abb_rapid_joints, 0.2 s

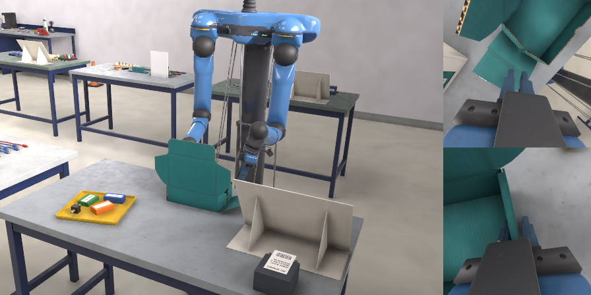R joints -17 -5 92 -13 -62 20, 491 -132 23, 48 -6 -88, 0 -100 7, 23. L joints 5 7 107 17 -113 -56, 467 188 156, 2 -28 -96, -85 -51 13, 14. Torso joints 830. Base. Camera 2029 812 894, -85 -40 -34, -43 90 4
T_ROB_R: MoveAbsJ [-17.3,-4.8,92.1,-13.2,-61.5,20.0], vmax, fine, tool0;
T_ROB_R: g_MoveTo 22.7;
T_ROB_L: MoveAbsJ [4.8,6.8,106.5,17.4,-112.5,-56.4], vmax, fine, tool0;
T_ROB_L: g_MoveTo 14.4;
Set_torso [830.0];
Set_base [0.0,0.0,0.0];

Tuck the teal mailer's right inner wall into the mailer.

T_ROB_R: MoveAbsJ [-16.8,-4.9,89.5,-13.7,-57.5,20.3], vmax, fine, tool0;
T_ROB_L: MoveAbsJ [13.7,6.6,106.3,25.7,-111.9,-45.0], vmax, fine, tool0;
Set_torso [829.0];
